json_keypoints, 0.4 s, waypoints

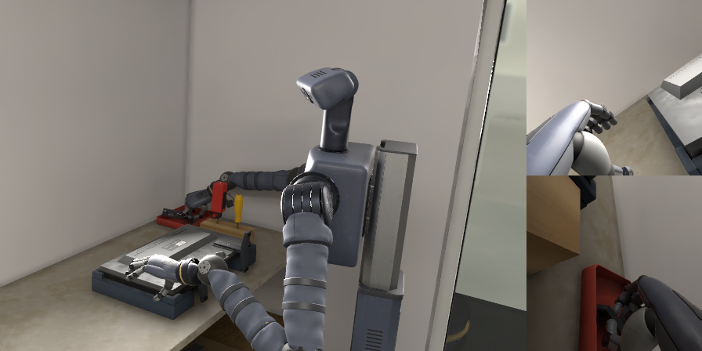R 645 -549 26, 37 -28 -89, 74 66 10, 2, tips 19 33 108, 19 54 108, 7 45 63, -10 43 56, -22 42 51. L 468 201 120, 57 -10 -82, -81 15 -57, 66, tips 15 -6 124, 21 -87 126, 4 -88 126, -13 -88 121, -27 -88 109. Base. Camera -106 1397 794, 23 -94 -27, -97 -25 7
{"right": {"points": [600.7, -516.1, 132.3, 636.6, -556.6, 24.6, 653.1, -541.9, 26.9], "thumb": [19.3, 32.8, 107.7], "index": [19.0, 54.4, 107.7], "middle": [6.6, 45.3, 62.5], "ring": [-9.8, 42.9, 55.7], "little": [-21.9, 42.1, 50.6]}, "left": {"points": [400.6, 212.9, 218.7, 433.7, 207.4, 95.7, 503.3, 194.8, 145.3], "thumb": [14.8, -6.0, 124.5], "index": [20.9, -87.1, 125.7], "middle": [4.2, -87.6, 125.8], "ring": [-12.8, -87.6, 121.2], "little": [-27.1, -88.3, 109.5]}, "base": [0.0, 0.0, 0.000]}

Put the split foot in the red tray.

{"right": {"points": [600.9, -515.0, 128.3, 636.0, -555.9, 20.5, 652.5, -541.2, 22.6], "thumb": [18.5, 31.9, 107.4], "index": [18.7, 56.0, 107.7], "middle": [6.6, 44.2, 64.8], "ring": [-9.6, 41.5, 57.7], "little": [-21.6, 41.4, 52.4]}, "left": {"points": [400.6, 212.9, 218.6, 433.5, 207.4, 95.4, 503.5, 194.8, 145.3], "thumb": [15.0, -5.6, 124.4], "index": [20.9, -87.9, 125.6], "middle": [4.3, -87.7, 125.8], "ring": [-12.8, -86.9, 121.7], "little": [-27.3, -90.0, 109.4]}, "base": [0.0, 0.0, 0.001]}
